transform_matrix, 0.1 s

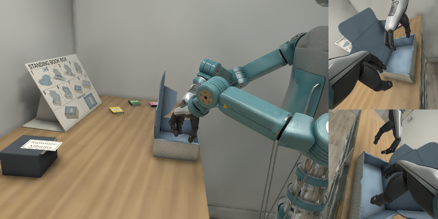R 527 -25 106, 11 -8 -99, 62 78 0, 73, tips 15 3 124, 21 91 126, 4 91 125. L 542 137 111, -6 -17 -98, -70 71 -8, 39, tips 15 -20 124, 21 -73 126, 4 -74 126. Base. Camera 601 870 439, 2 -95 -32, -100 -5 8
right matrix: -0.777 0.621 0.106 0.527 0.616 0.784 -0.079 -0.025 -0.132 0.004 -0.991 0.106; gripper: 0.073; thumb: 0.015 0.003 0.124; index: 0.021 0.091 0.126; middle: 0.004 0.091 0.125
left matrix: -0.714 -0.698 -0.061 0.542 -0.681 0.712 -0.170 0.137 0.163 -0.080 -0.983 0.111; gripper: 0.039; thumb: 0.015 -0.020 0.124; index: 0.021 -0.073 0.126; middle: 0.004 -0.074 0.126
base: 0.000 0.000 0.000

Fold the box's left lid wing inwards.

right matrix: -0.826 0.546 0.141 0.546 0.538 0.838 -0.092 0.003 -0.169 0.000 -0.986 0.080; thumb: 0.016 0.002 0.125
left matrix: -0.616 -0.780 -0.111 0.541 -0.741 0.622 -0.253 0.162 0.266 -0.074 -0.961 0.114; thumb: 0.015 -0.019 0.124; index: 0.021 -0.074 0.126
